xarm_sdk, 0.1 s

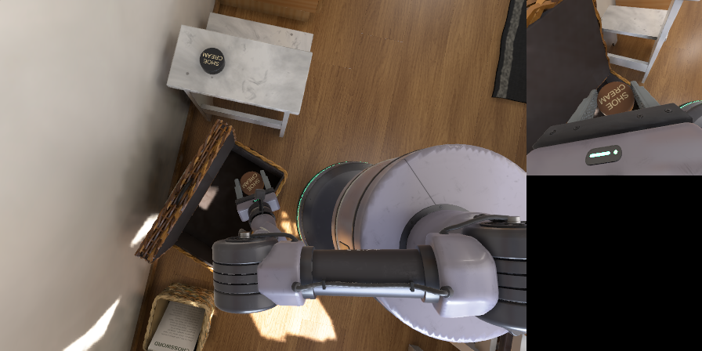R 250 -315 439, -16 -64 -75, -97 23 2, 71. Camera 244 -240 1441, -3 -6 -100, -84 54 -1
arm.set_servo_cartesian([250.4, -315.2, 438.6, 178.7, -41.0, -102.6])
arm.set_gripper_position(546)

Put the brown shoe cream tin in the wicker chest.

arm.set_servo_cartesian([253.8, -319.4, 386.4, 179.9, -39.2, -100.4])
arm.set_gripper_position(471)
